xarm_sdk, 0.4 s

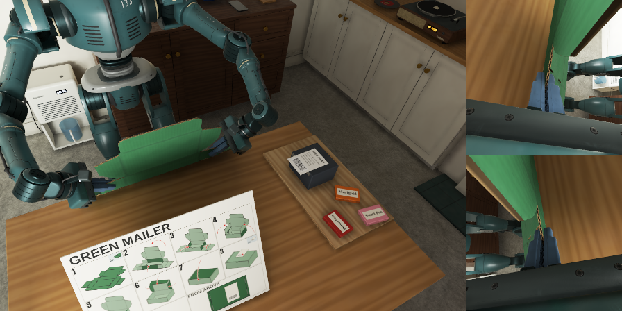R 564 -163 958, -22 71 -67, 95 0 -32, 2. L 565 155 954, -23 -70 -67, -95 1 32, 2. Base. Camera 1191 -119 1688, -59 33 -74, 45 89 4
right.set_servo_cartesian([564.5, -162.9, 958.1, -154.7, -42.5, 72.2])
right.set_gripper_position(16)
left.set_servo_cartesian([565.2, 155.2, 953.7, 154.9, -42.0, -73.4])
left.set_gripper_position(16)
base.move(0.0, 0.0, 0.0)

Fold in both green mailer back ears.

right.set_servo_cartesian([587.9, -164.0, 910.2, -186.6, -45.3, 94.3])
right.set_gripper_position(4)
left.set_servo_cartesian([590.4, 156.7, 905.5, 186.6, -45.3, -94.8])
left.set_gripper_position(3)
base.move(0.2, 0.0, 0.0)
